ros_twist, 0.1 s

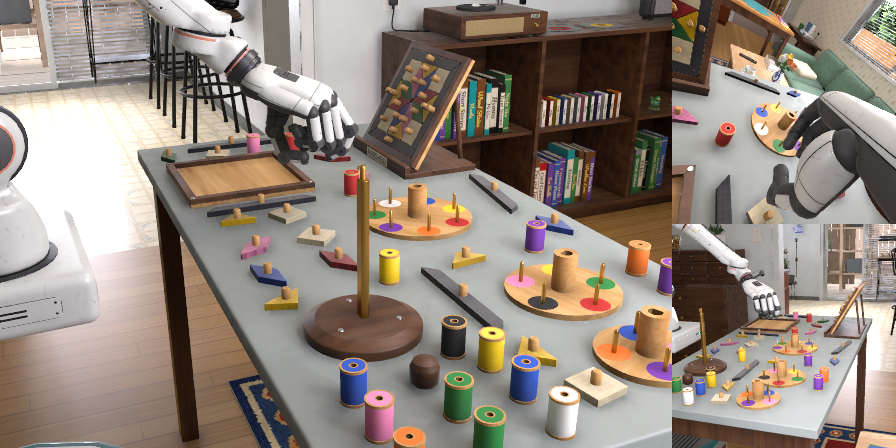R 583 39 850, 19 -2 -98, 81 -57 17, 13, tips 24 42 154, 25 91 156, 9 62 105, -14 57 94, -30 56 84. Base. Camera 98 -1131 1246, 37 85 -37, 91 -41 -1

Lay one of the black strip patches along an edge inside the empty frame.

twist: {linear: {x: -0.117, y: 0.103, z: -0.046}, angular: {x: -0.01, y: 0.18, z: -0.25}}
gripper: {position: 0.013}
thumb: {thumb_x: 0.000, thumb_y: 0.000, thumb_z: 0.000}
index: {index_x: 0.000, index_y: 0.000, index_z: 0.000}
middle: {middle_x: 0.000, middle_y: 0.000, middle_z: 0.000}
ring: {ring_x: 0.000, ring_y: 0.000, ring_z: 0.000}
little: {little_x: 0.000, little_y: 0.000, little_z: 0.000}
cmd_vel: {linear: {x: 0.000, y: 0.000}, angular: {z: 0.00}}
